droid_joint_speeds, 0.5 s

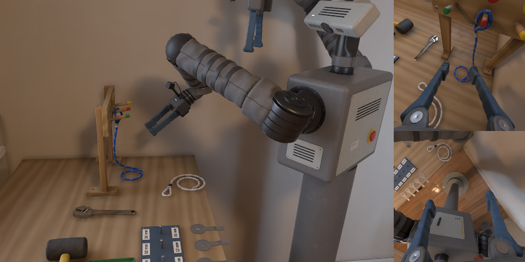R joints 135 16 -82 91 -95 134 -169, 340 0 537, 0 0 -100, 41 -91 0, 124. L joints 113 11 -132 92 -139 117 101, 607 235 210, 29 74 -61, 93 -38 -2, 50. Camera -407 1001 704, 66 -66 -37, -69 -72 4

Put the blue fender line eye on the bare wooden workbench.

[0.00, 0.00, 0.00, 0.00, 0.00, 0.00, 0.00, 0.00, -0.07, 0.13, -0.16, -0.22, -0.18, -0.24, -0.10, 0.60]
